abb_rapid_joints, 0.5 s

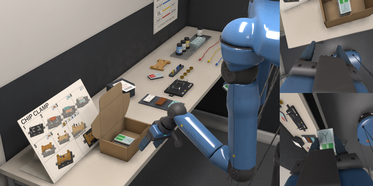R joints 80 -5 119 32 -105 34, 248 -519 134, 52 0 -85, -83 22 -51, 49. L joints -22 -15 128 -11 -84 -9, 427 121 133, 52 0 -85, -43 -87 -26, 72. Torso joints 830. Base. Camera -135 1408 1160, 37 -79 -48, -91 -42 -1
T_ROB_R: MoveAbsJ [80.2,-5.4,119.2,32.0,-105.1,33.6], vmax, fine, tool0;
T_ROB_R: g_MoveTo 49.4;
T_ROB_L: MoveAbsJ [-22.3,-14.8,127.6,-11.5,-83.5,-9.4], vmax, fine, tool0;
T_ROB_L: g_MoveTo 72.4;
Set_torso [830.4];
Set_base [0.0,0.0,0.0];

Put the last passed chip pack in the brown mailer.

T_ROB_R: MoveAbsJ [80.2,-5.1,118.6,32.0,-105.0,33.6], vmax, fine, tool0;
T_ROB_R: g_MoveTo 44.5;
T_ROB_L: MoveAbsJ [-22.8,-14.5,127.4,-11.8,-83.8,-9.0], vmax, fine, tool0;
Set_base [-15.5,48.0,-3.2];
